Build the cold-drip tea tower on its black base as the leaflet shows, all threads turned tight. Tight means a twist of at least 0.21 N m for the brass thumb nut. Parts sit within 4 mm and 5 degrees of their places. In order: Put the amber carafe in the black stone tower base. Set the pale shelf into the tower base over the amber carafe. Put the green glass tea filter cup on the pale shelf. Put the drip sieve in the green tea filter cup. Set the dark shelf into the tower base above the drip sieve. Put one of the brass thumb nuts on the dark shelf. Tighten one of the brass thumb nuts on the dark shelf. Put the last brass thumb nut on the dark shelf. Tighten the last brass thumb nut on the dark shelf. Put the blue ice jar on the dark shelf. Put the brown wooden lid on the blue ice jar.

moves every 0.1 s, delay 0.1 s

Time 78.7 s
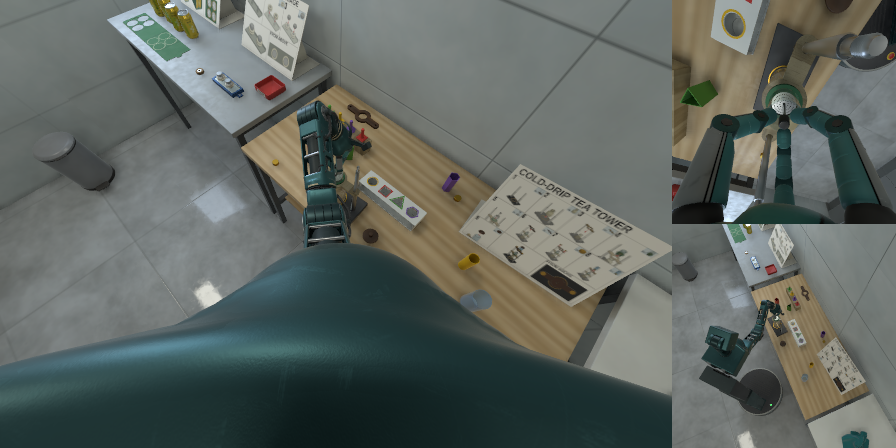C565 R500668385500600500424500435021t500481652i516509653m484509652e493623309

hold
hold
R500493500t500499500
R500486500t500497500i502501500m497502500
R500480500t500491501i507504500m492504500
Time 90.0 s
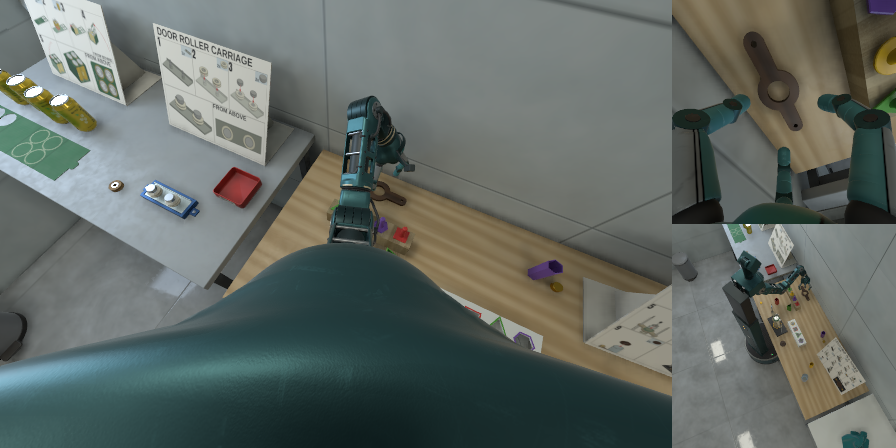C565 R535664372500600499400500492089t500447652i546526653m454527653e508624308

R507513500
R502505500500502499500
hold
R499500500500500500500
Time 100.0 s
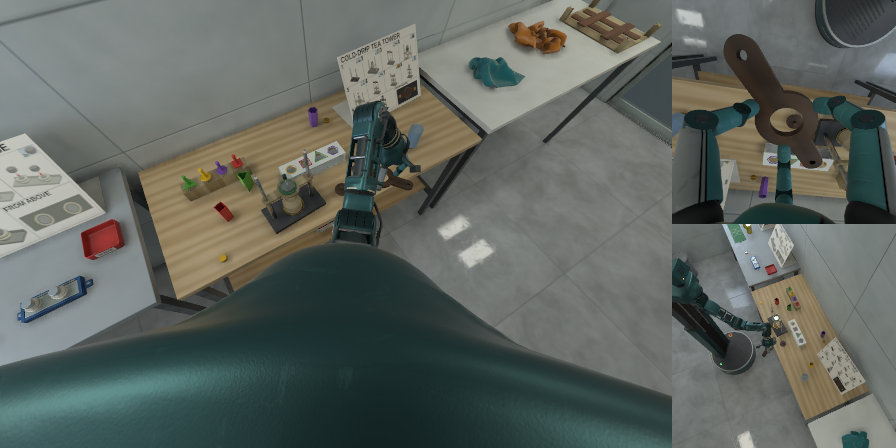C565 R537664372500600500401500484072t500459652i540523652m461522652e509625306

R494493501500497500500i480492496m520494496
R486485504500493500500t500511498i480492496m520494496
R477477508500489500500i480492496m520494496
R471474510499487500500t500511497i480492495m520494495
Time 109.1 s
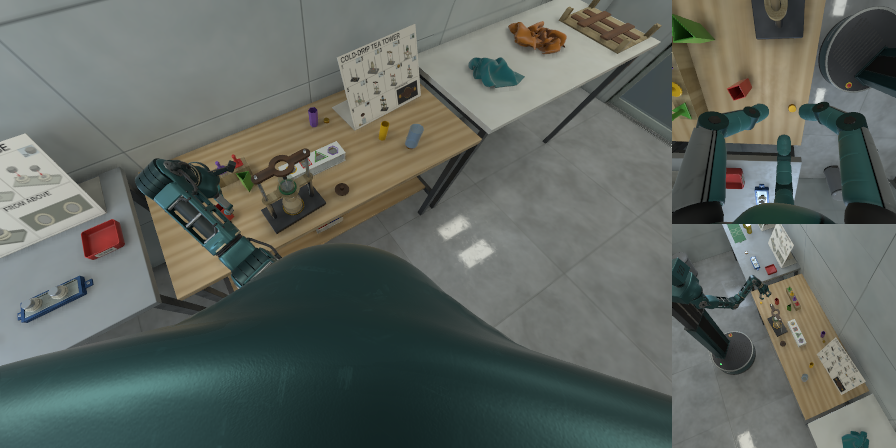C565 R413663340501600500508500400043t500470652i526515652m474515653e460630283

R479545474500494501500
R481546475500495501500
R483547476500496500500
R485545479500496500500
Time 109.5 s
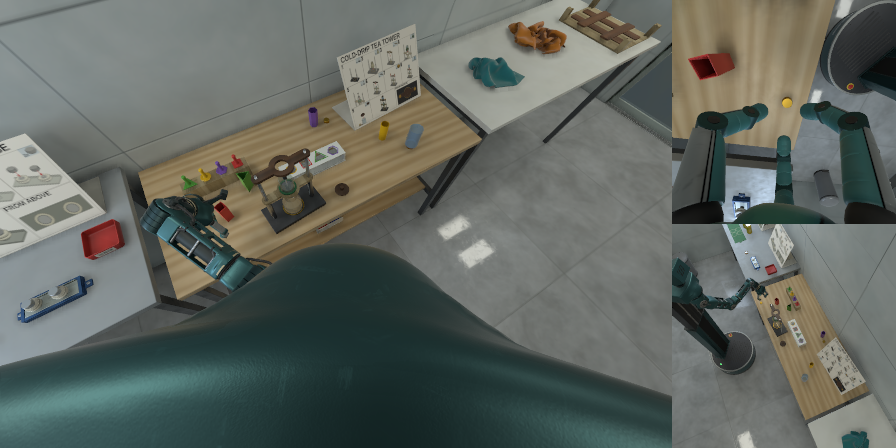C565 R404682329500600500517500401045t500469652i527515652m473515652e461634276

R488541482500497501500
R492535486500498501500
R495526489
R497514495
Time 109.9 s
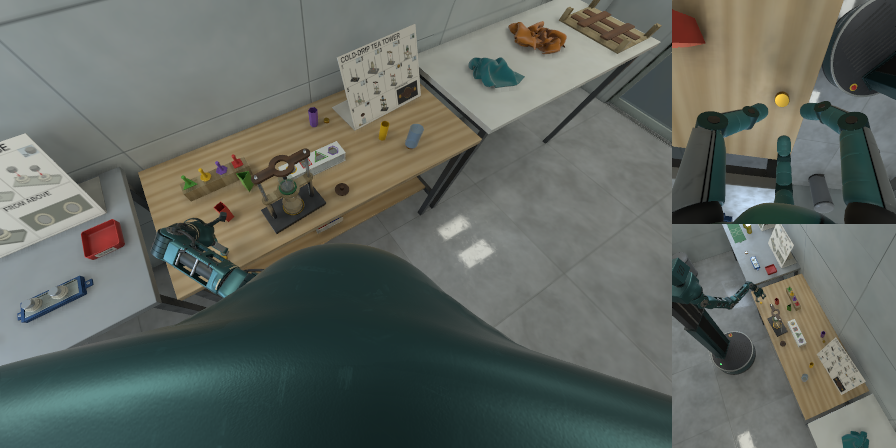C565 R399700321501600500521499402045t500469652i527515652m473515652e459634272

R499505498
hold
R500500500
hold
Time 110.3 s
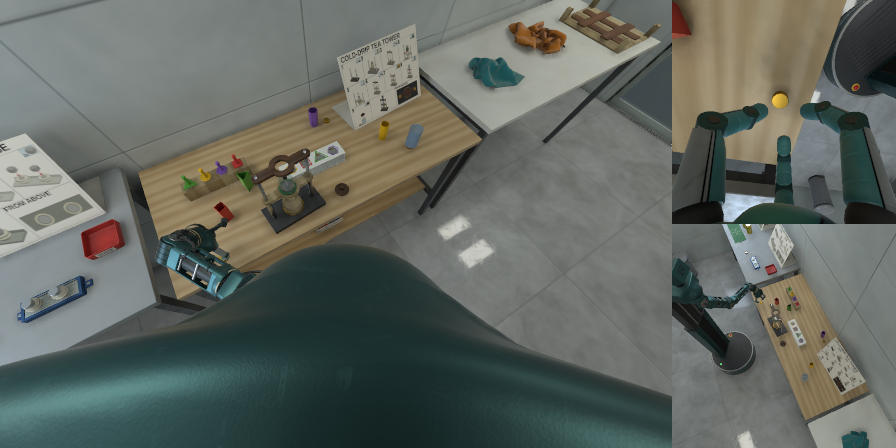C565 R398703320500600500521500402045t500469652i527515652m473515652e458634272

hold
R499512503
R499524505
R499529505
R499526503
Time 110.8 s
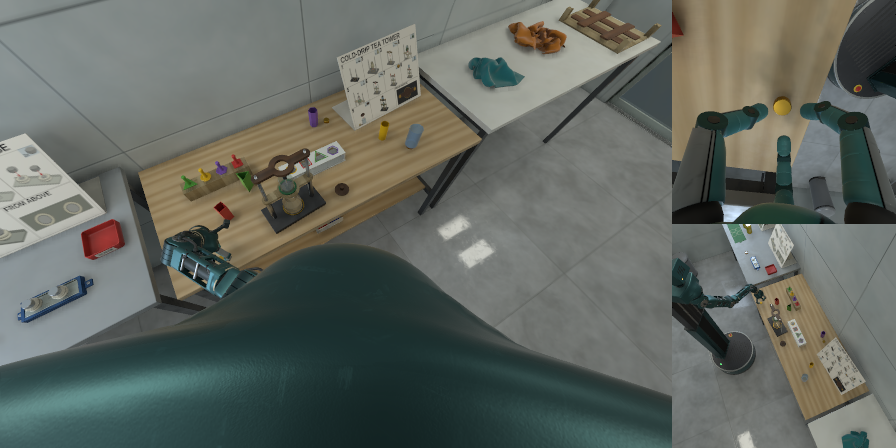C565 R397710321500600500521500402045t500469652i527515652m473515652e456632274

R500521501
R500515499
R500509499
hold
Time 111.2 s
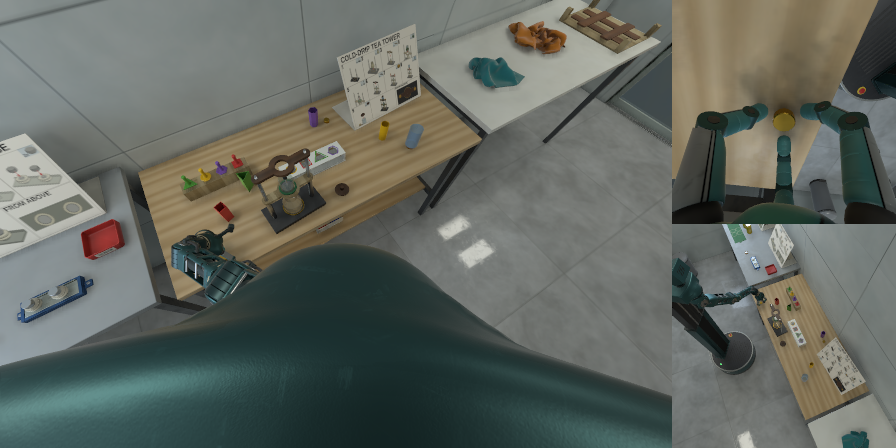C565 R397718322500600500521500402045t500469652i527515652m473515652e451627277

hold
hold
Rt500505500i496498500m504498500
hold
Rt500505500i496498500m504498500
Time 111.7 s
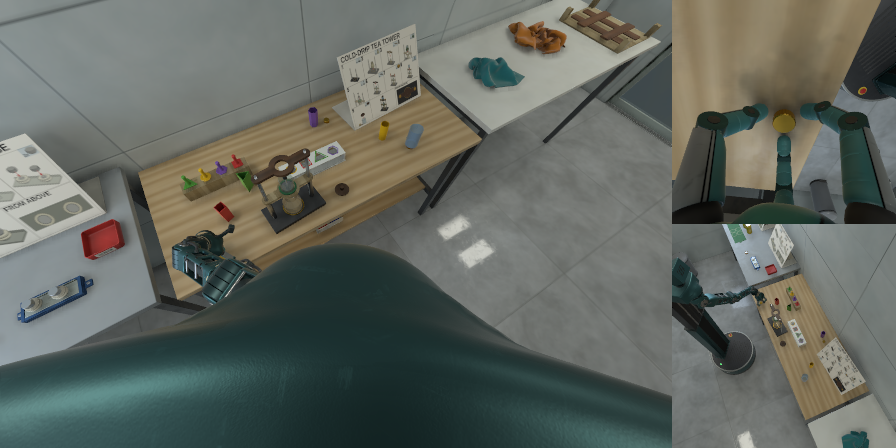C565 R397719322500600500521500402043t500471652i526515652m474515652e450626277

Rt500505500i496498500m504498500
Rt500505500i496498500m504498500
Rt500505500i496498500m504498500
Rt500505500i496498500m504498500
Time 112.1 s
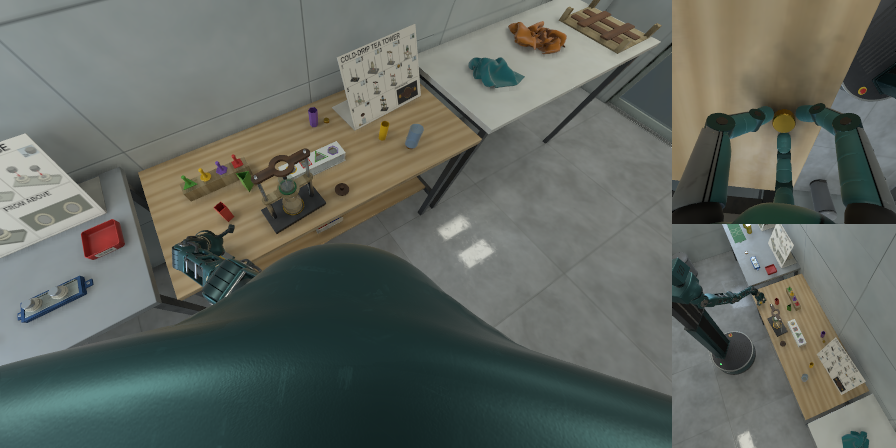C565 R397719322500600500521500402031t500478652i521512652m479512652e450626277

Rt500505500i496498500m504498500
Rt500499500i501500500m504498500
Rt500503498i496498498m504498498
Rt500509496i489494495m509495495
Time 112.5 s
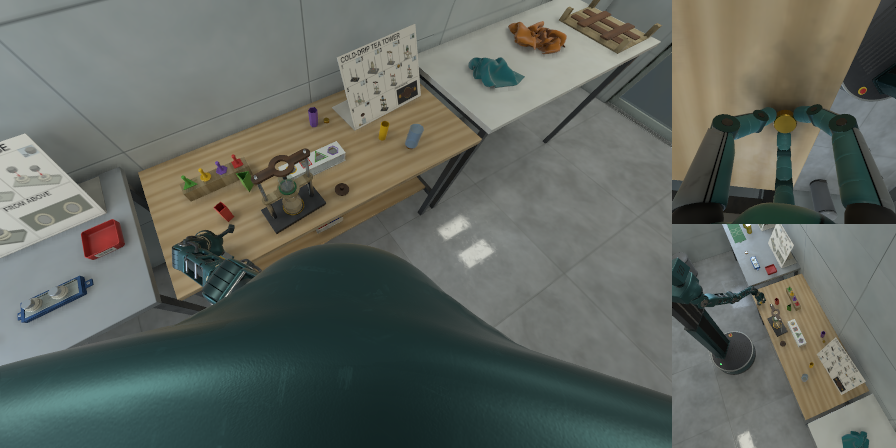C565 R397718322500600500521500402026t500480653i520511653m482510653e450626277

Rt500511495i487493494m511494494
Rt500510496
Rt500509496
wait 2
R500492501
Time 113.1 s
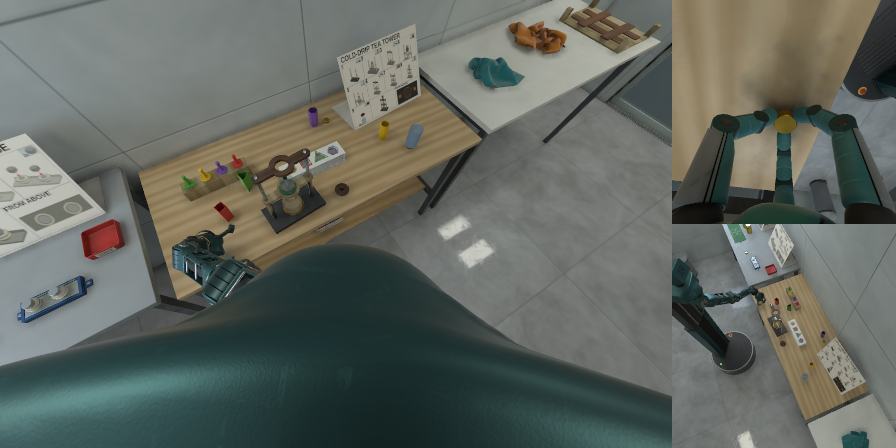C565 R397719322500600500521500402023t500482652i518511652m483510652e450626277

R500484501
R501476500
R503469499500499500500
R508463500i488493494m511494494
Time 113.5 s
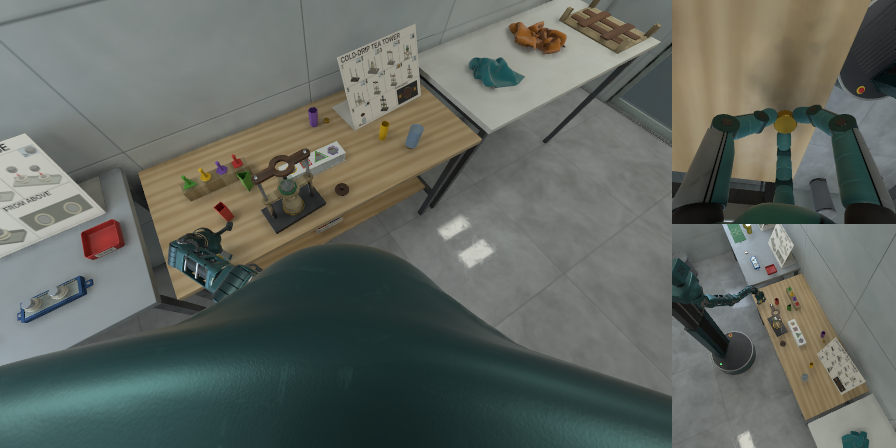C565 R397713322500600500521500402023t500482652i518511652m483510652e455630275

R514458502t500511495i486492493m513493493
R519454505t500512495i485491492m514492493
R523453507i484490491m515492492
R525453508t500512494
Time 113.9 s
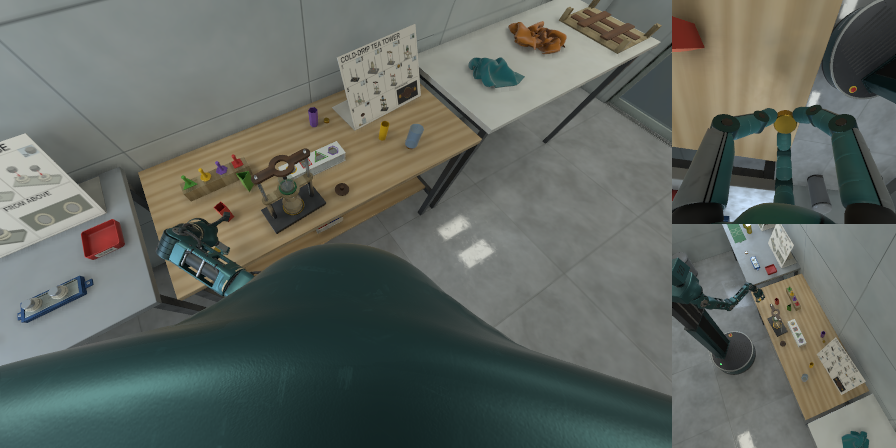C565 R402695323500600500522500402022t500482652i518510652m483510652e463636271

R526454510500501500500
R527455513500503499500
R528457515499503499500
R529458518499504499500
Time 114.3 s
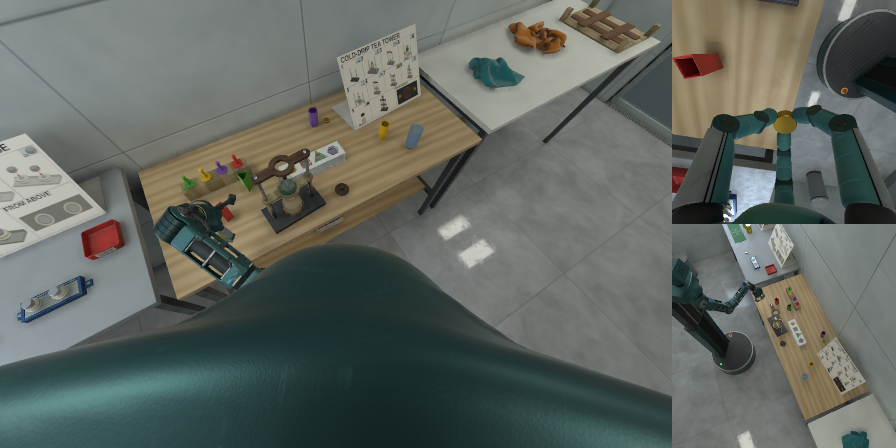C565 R413676326499600500521501402022t500482652i518510652m483510652e468638272

R531460520500504500500
R532462522500505500500
R533463524500505499500
R533466526500506499500
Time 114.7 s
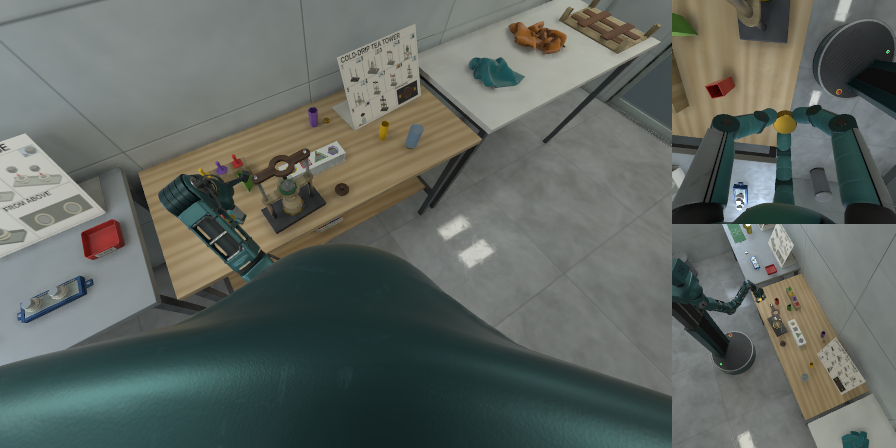C565 R426659334499600500515500401022t500482652i518510652m483510652e470637278

R533469528500506499500
R534472530500506499500
R535475532500506500500
R535479534500506500500
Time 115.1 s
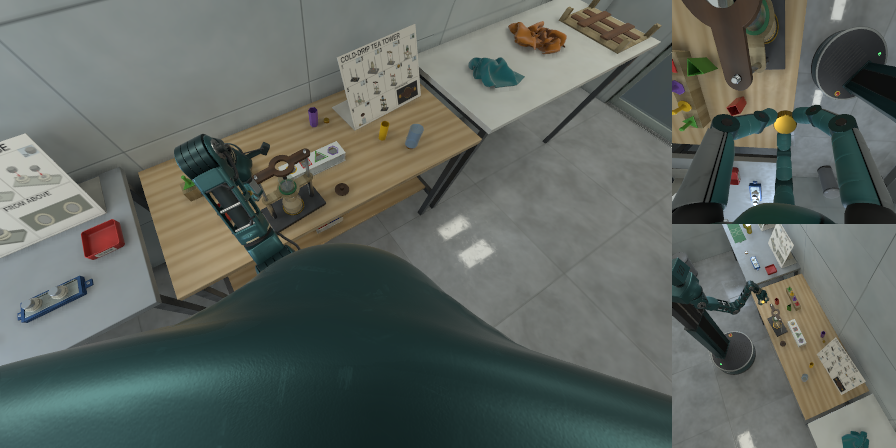C565 R440646346500600500507500400022t500482652i518510652m483510652e471633289

R535482536500506499500
R535486538500506499500
R534489540500505500500
R533494541501504500500
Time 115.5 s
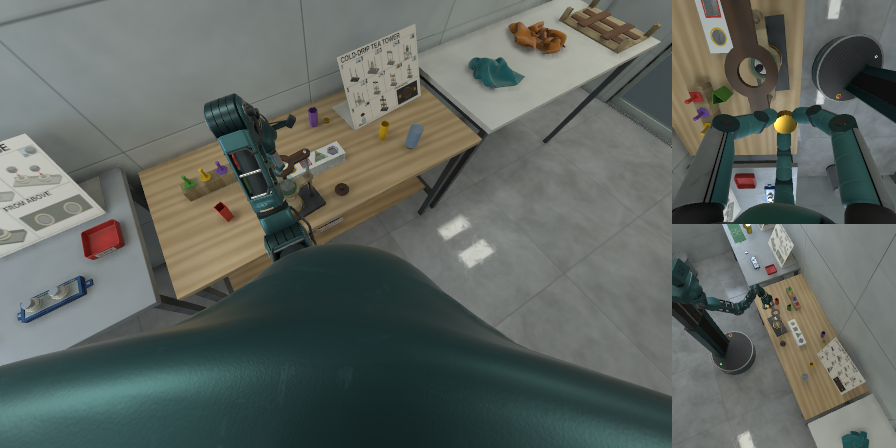C565 R455638361500600500498500400022t500482652i518510652m483510652e475626300

R532497540501503500500
R529500537501503500500
R525503534
R519505528501501500500
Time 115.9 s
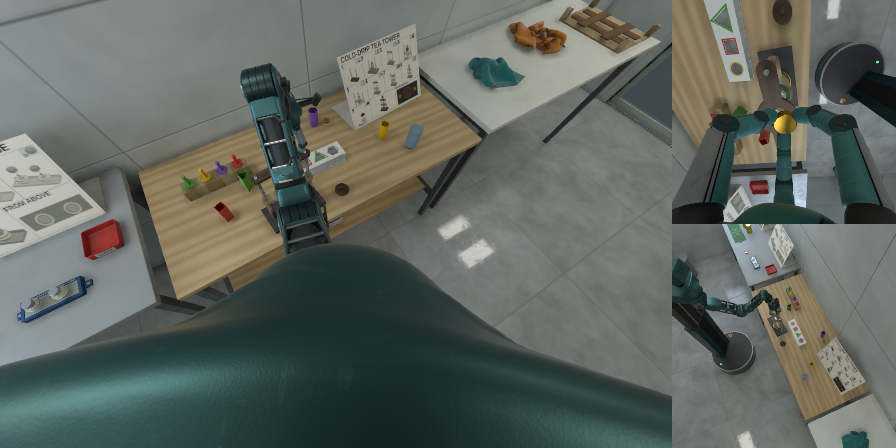C565 R469637377500600500493500400022t500482652i518510652m483510652e482620310

R514505522
R507503512
Ri485490492
hold
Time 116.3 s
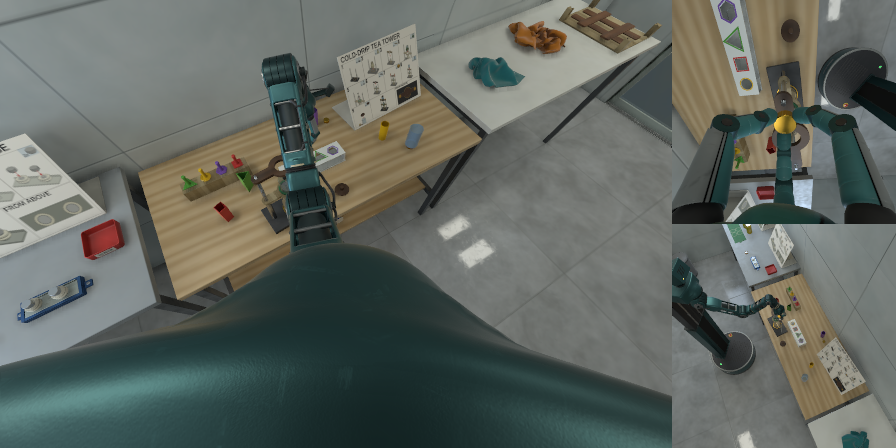C565 R475639387500600500492500400022t500482652i518510652m483510652e486616314

hold
Rt500508497i490493495m510495495
Ri490493495
Ri490492495
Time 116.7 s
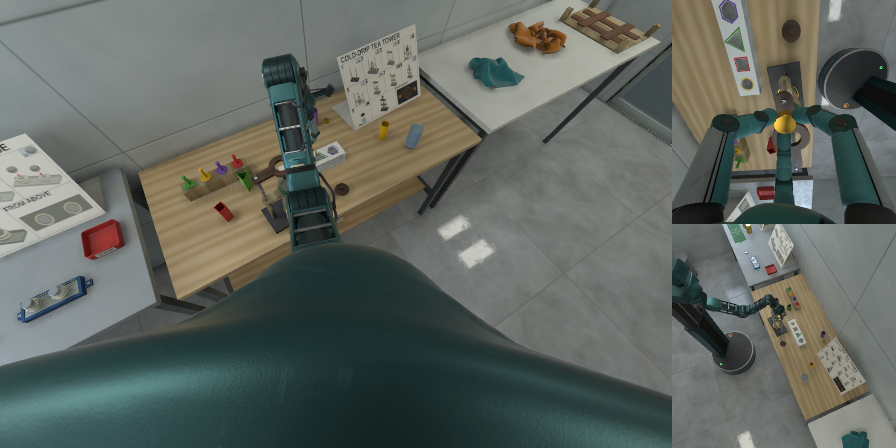C565 R475639387500600500492500400022t500482652i518510652m483510652e486616314

Ri490492495
Ri490492495
Ri490492495
R500501500i490492495
R501510501i490492495
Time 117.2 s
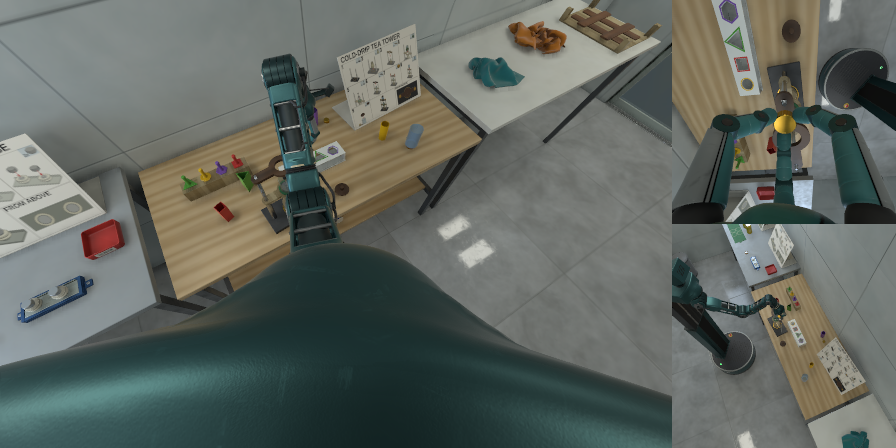C565 R475639387500600501492501400023t500482652i518510652m483510652e486616314

R501519501i490492495
R501520501i490492495
R500517501i490492495
R500513500i490492495
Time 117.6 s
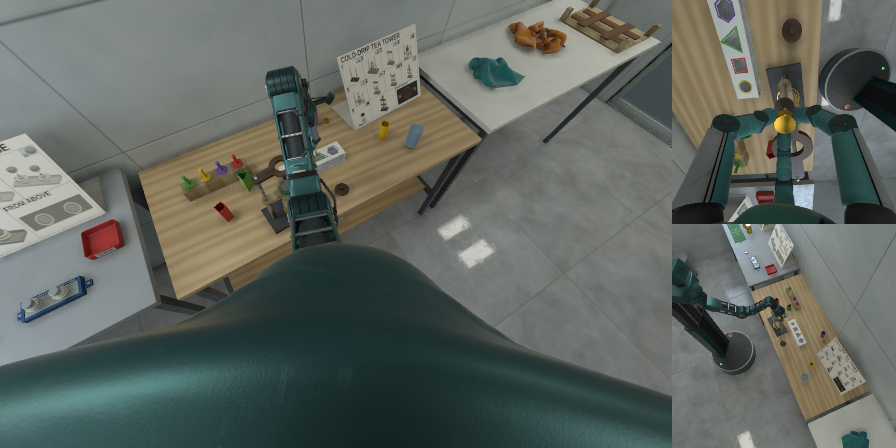C565 R475646387500600500492500400023t500482652i518510652m483510652e486618312

R500510499i490492495
R500506500i490492495
R500503500i490492495
Rt500509496i489491495m511494495
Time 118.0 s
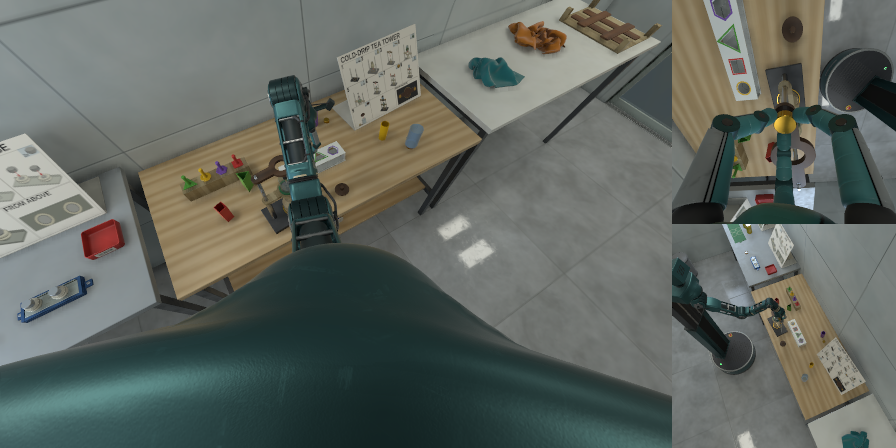C565 R475649387500600500492500400023t500482652i518510652m483510652e486620311

Rt500510495i488491493m512493494
Ri488491493
Ri488491494
R500500500499504500500t500509496i489491494
R500501500499522500500i489492494
R500501500500542500500i490492495m511494495
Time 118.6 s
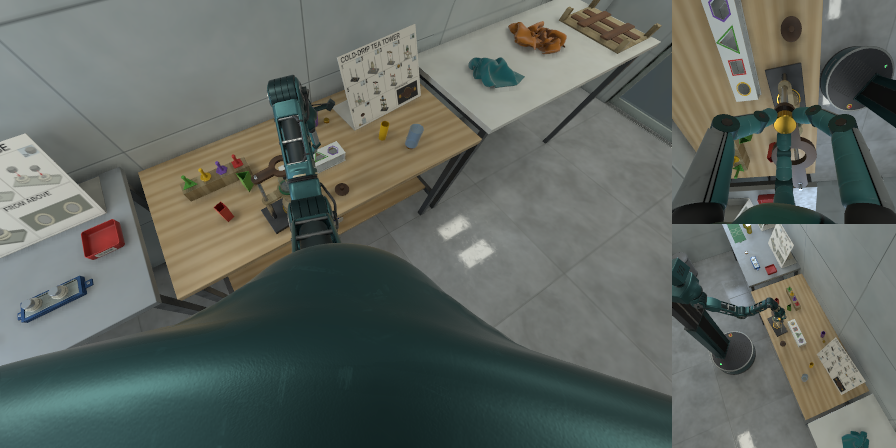C565 R475649387500600500487500401022t500482652i518510652m483510652e486620311

R500500500500552500500i490492495
R500500500500554500500i489491494m512493494
R499500500500554499500t500511495i488491493
R499500500500554499500i488491494m513493494
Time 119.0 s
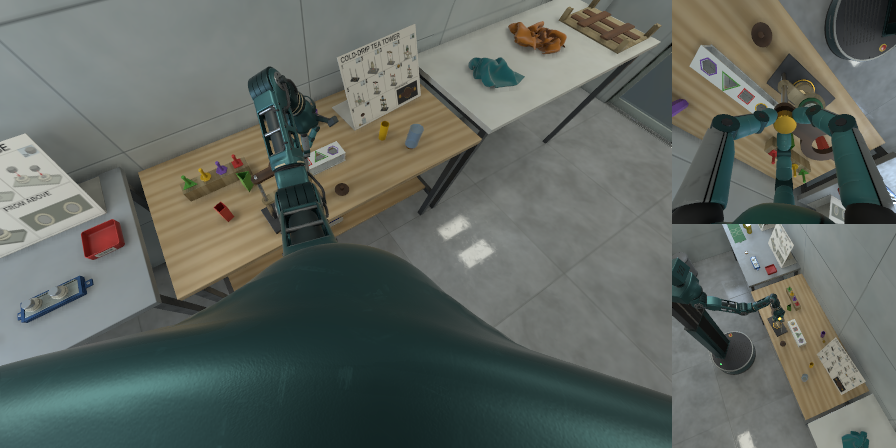C565 R475650387499600500423499436022t500482652i518510652m483510652e481614315

R499500501500551500500i488491494
R499500501500548500500t500509496i489492494m511494495
R499500500499533500500t500504499i495496498m505497498
Rt500499500i499500500m499500500
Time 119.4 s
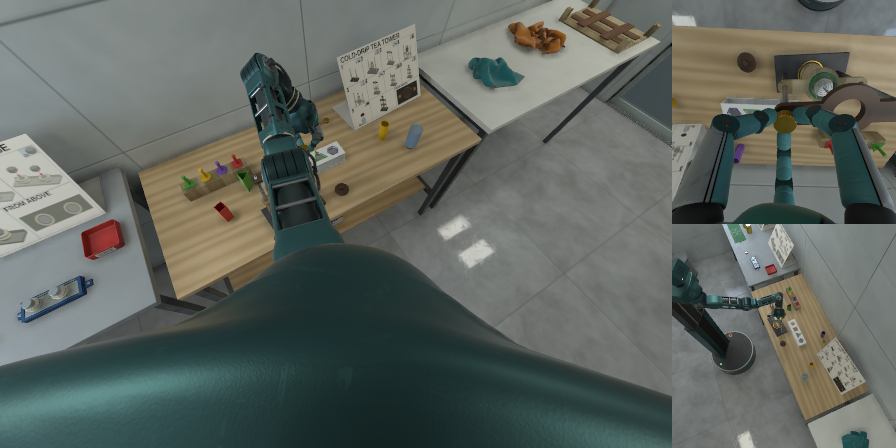C565 R475650387500600501400500502022t500482652i518510652m483510652e477599324

R499499500500501500500i501500500
R499500499500497500500t500499500i501501500m498501500
R499500499500483500500t500499499i502501499
R499500500500464501500t500497500i503502500m497502500
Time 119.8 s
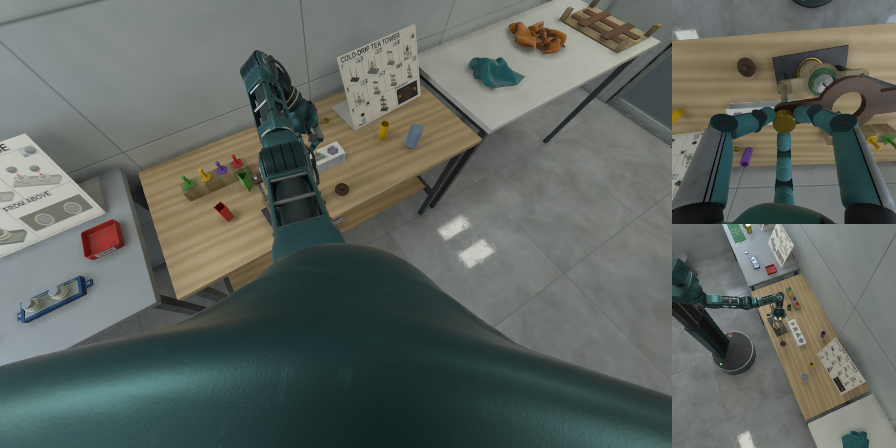C565 R475649387500600500400500503027t500479653i519511652m481511652e477596325

R500500500500451501500t500494499i504502500m496502500
R500500500500446500500t500494500
R501500499500445499500t500497500m497501500
R501500499500445500500
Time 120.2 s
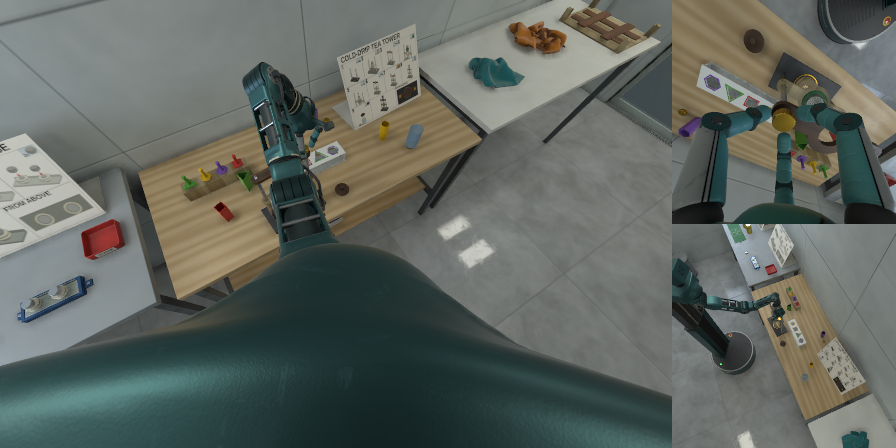C565 R475649387500600500422499437036t500473652i523513652m478513652e479610317

R501500500500445500500
R501501500501445500500
R501500500501459500500t500506500i495497500m505497500
R501500500500481501500t500511500i491495500m510494500
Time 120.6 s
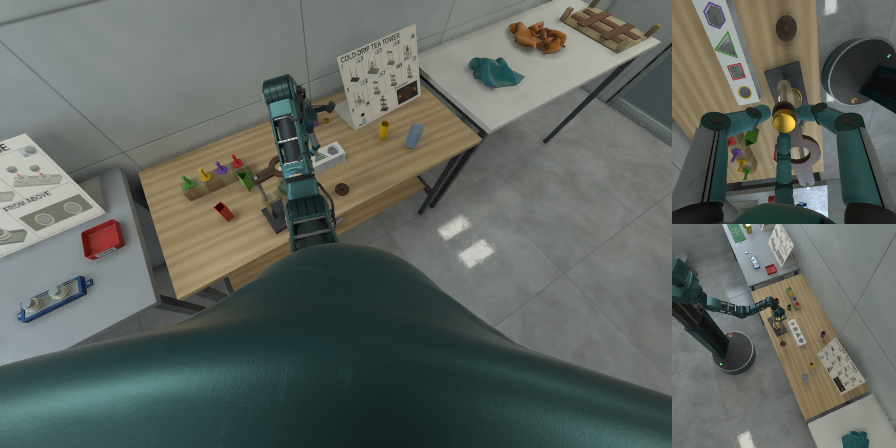C565 R475650387501600500489500401037t500473652i523513652m477513652e485619311

Rt500512500i490494500
Rt500501499i498499499m502499499
R500501499500501500500t500504497i494496496m506497496
Rt500508495i488493493m511494493
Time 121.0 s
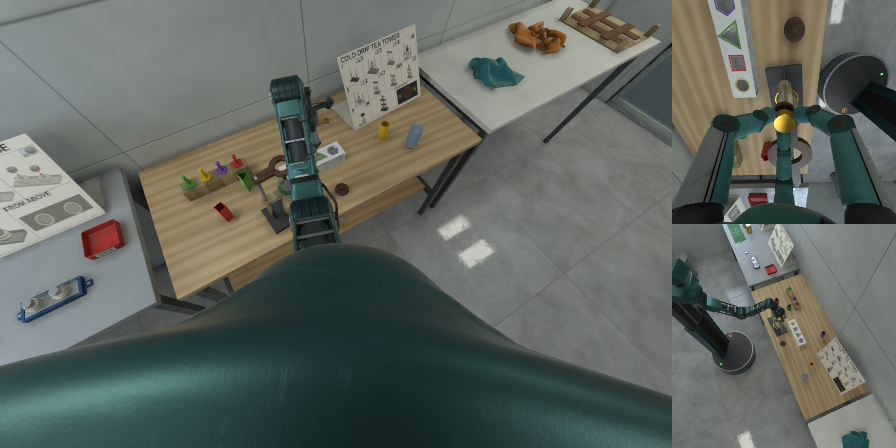C565 R475649387500600500498500400025t500480653i518511653m482510653e487620311

R500500500500515500500t500510495i487493493m512493493
R500500500499536500500i488493494m511493494
R500500500500551500500
R499499500500555499500
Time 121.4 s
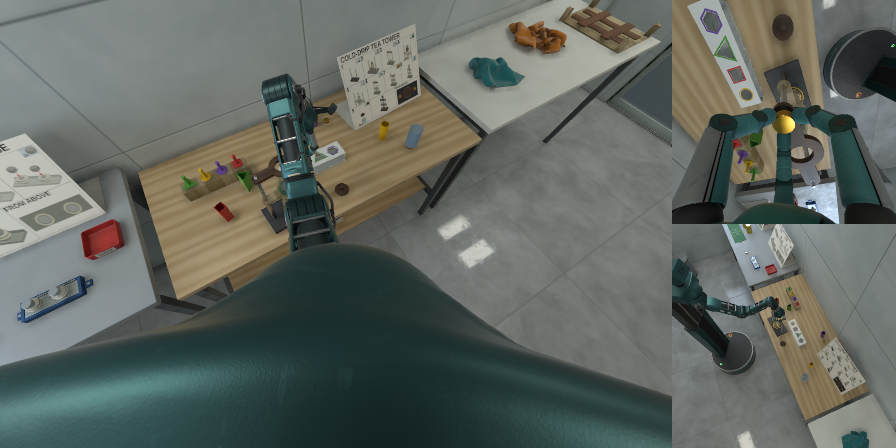C565 R475650387499600499464499407022t500481651i517510651m483510651e485619312

R499499500500556499500
R499500500500556500500
R499499500500554500500
R499499500500552499500
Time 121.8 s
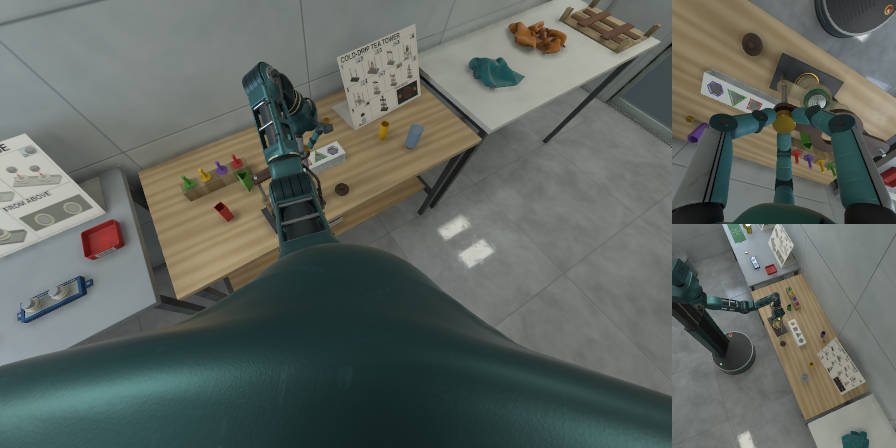C565 R475650387499600500408499462022t500481651i517510651m483510651e479610318

R499499500499542499500t500505498i494496497m506496497
R500499500500521500500t500501500i499500500m501500500
Rt500499500i501500500m499500500
R500500500500499500500t500499500i501501500m499501500
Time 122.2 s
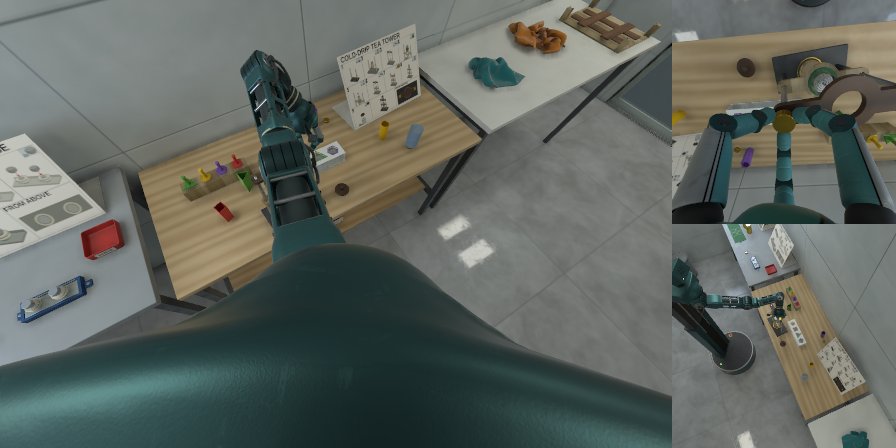C565 R475650387500600500400500507024t500480652i518510652m482510652e477595325

R500500500499488500500t500498500i501501500m498501500
R499500500500469500500t500498500i502501500m498501500
R500500500500454500500t500497500i503501500m497502500
R500500499500447500500m498501500
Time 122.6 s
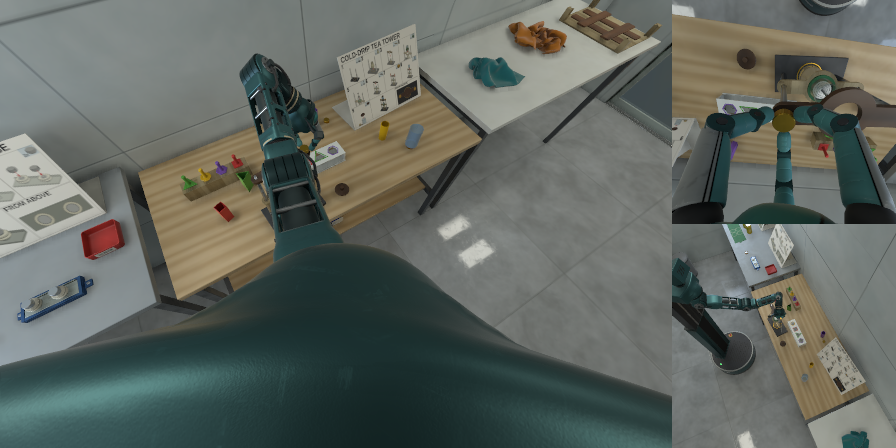C565 R475650387500600500402500478029t500477652i520511652m480511652e477601322

R501500499500445500500t500498500i502501500m498501500
R501501499500445500500t500498500i502501500m498501500
R501500500500445500500
R501500500500445500500
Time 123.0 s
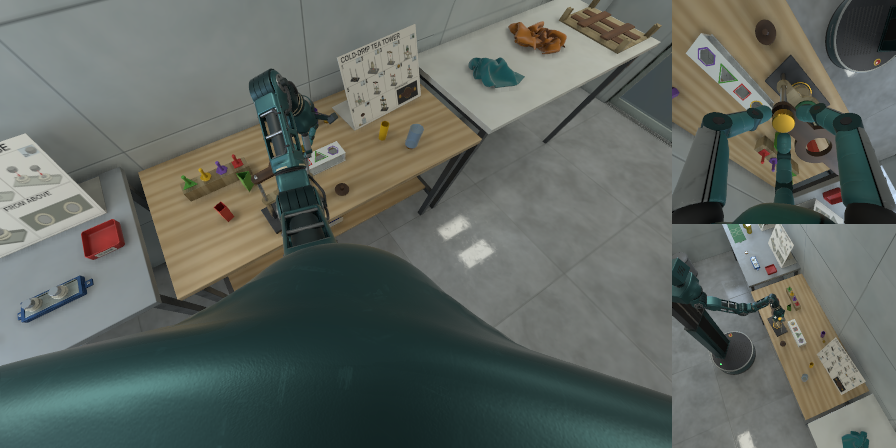C565 R475650387500600499447500415035t500474652i522513652m478513652e481615314

R501500500501453500500t500504501i497498501m503498501
R501500500501474501500t500510501i492495501m508495501
Rt500512500i490494500m509495500
Rt500503499i497498499m503498499
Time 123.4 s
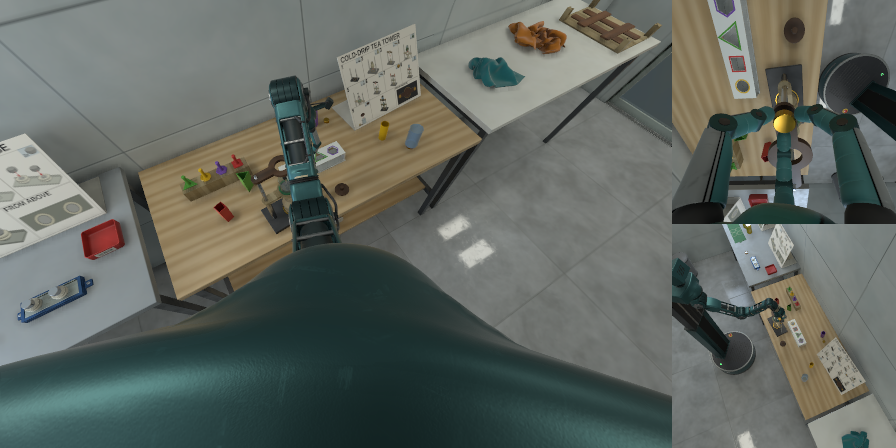C565 R475649387500600501498501400025t500480653i519511653m481511653e487620311

Rt500505497i493496496m507496496
Rt500509494i488493492m512493493
R500501500499509500500t500511494i486492492m513492493
R500500500499530500500
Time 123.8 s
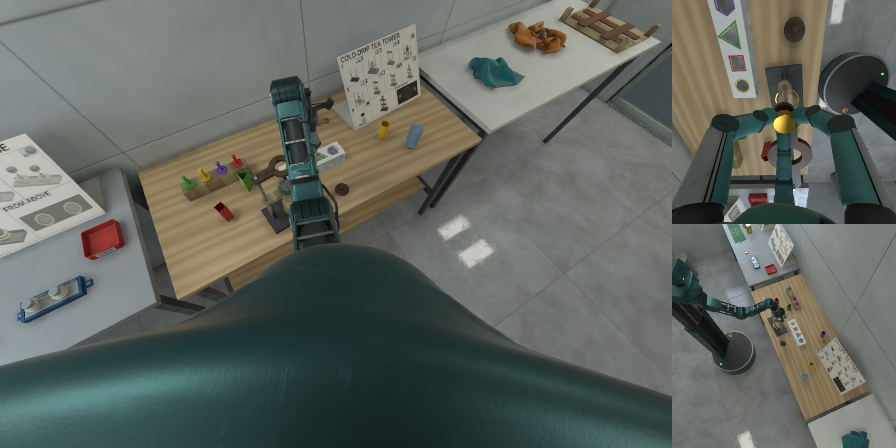C565 R475650387500600500496500400022t500481652i517510652m483510652e487620311

R499500499500548500500t500510496
R499500499500555499500i488493494
R499499500500556499500
R499499500500556499500
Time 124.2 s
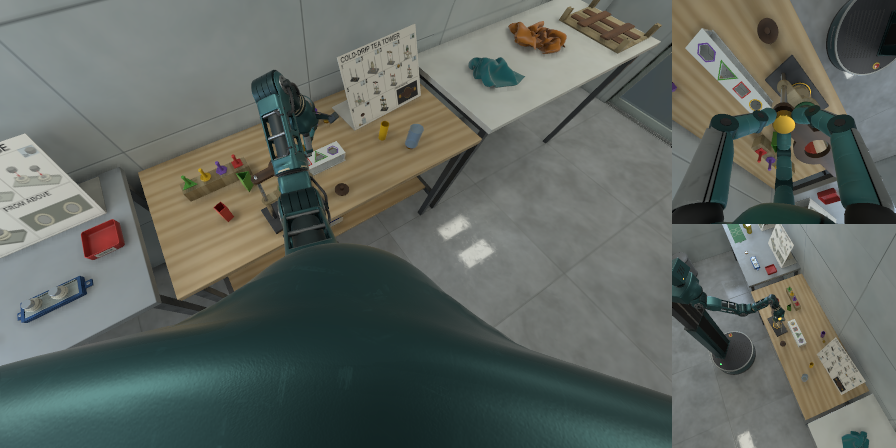C565 R475650387499600500435499424022t500481652i517510652m483510652e482616313

R499499500500555499500
R499499500500553500500
R499499500500547500500
R499499500499528500500
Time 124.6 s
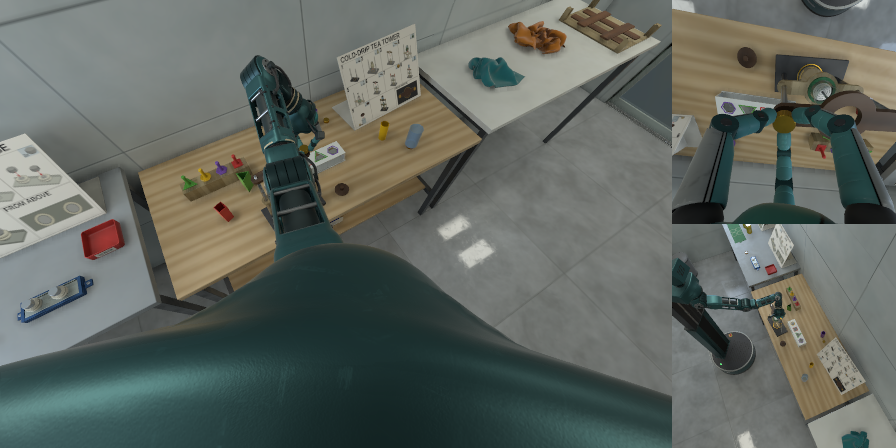C565 R475650387500600501400500492022t500481652i517510652m483510652e477603322

hold
hold
R500499500500500500500m511493494
R500499500500499500500t500505498i494496497m506497497
Rt500499500i500500501m501500500
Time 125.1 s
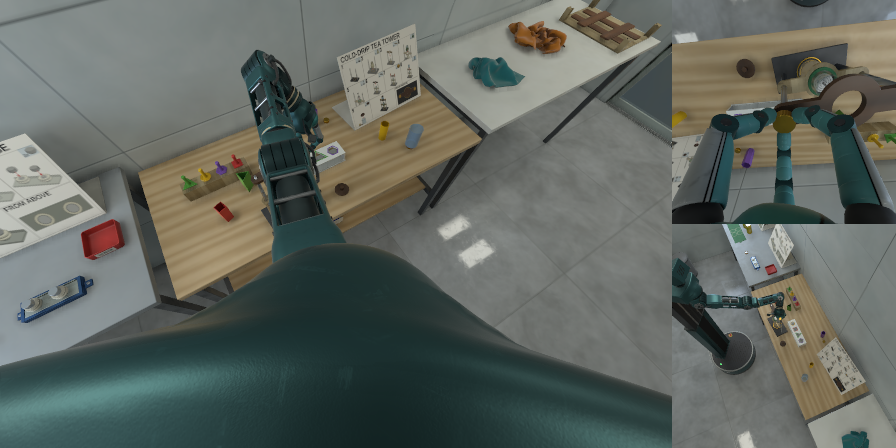C565 R475650387500600500400500508022t500481652i517510652m483510652e477595325

R499499500500498500500i501500500m499500500
R499500500500494500500t500499500i501501500m499501500
R500500500500477500500t500498500i502501499m498501500
R500500500500459500500t500497500i503502500m497502500
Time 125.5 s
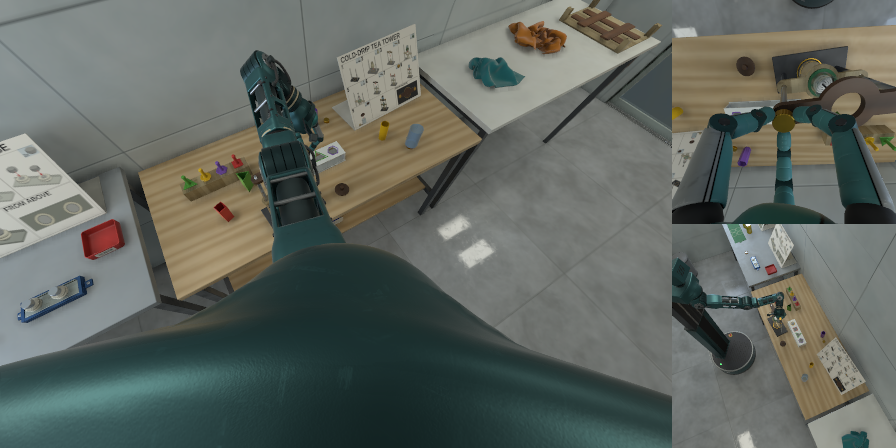C565 R475649387500600500400500500027t500478653i519511653m482511652e477596325

R500501499500449500500t500495500i505503500m496503500
R500501499500446500500i504502500
R501500499500445500500i502501500
R501500499500445500500m498501500
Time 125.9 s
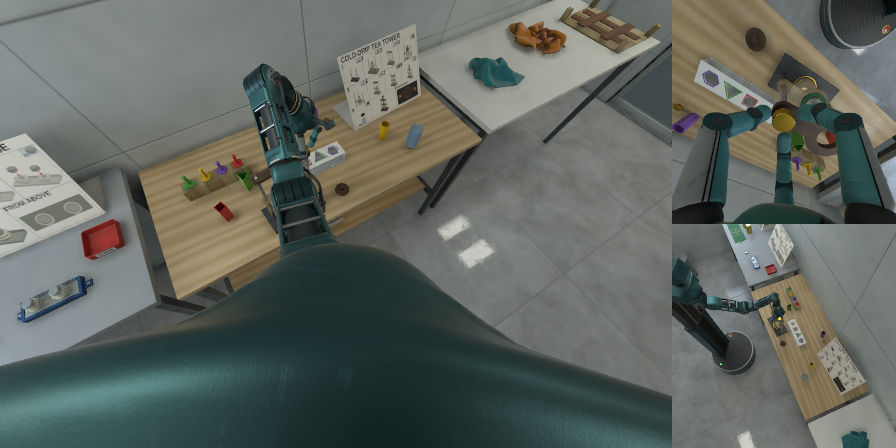C565 R475650387500600499426500433036t500473653i523514652m478513652e479611317

R501500500500445500500
R501500500501447500500t500503500i498499500m502499500
R501500500501465501500t500509500i493496500m507496500
Rt500513500i490494500m510494500
